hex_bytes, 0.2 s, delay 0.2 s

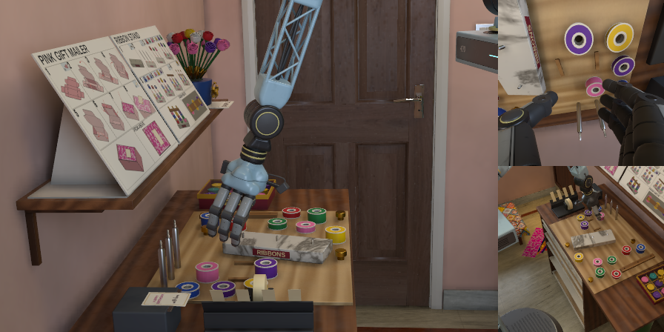R -65 555 1566, -31 95 3, -33 -7 -94, 77, tips 0 -55 176, 30 46 178, 0 46 178, -30 46 178. Camera 680, -1 25 97, 100 4 0

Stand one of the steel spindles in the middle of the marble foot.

6FDA0A7FB8296D67DE98680082A7F48007E48018007E48018007E5801
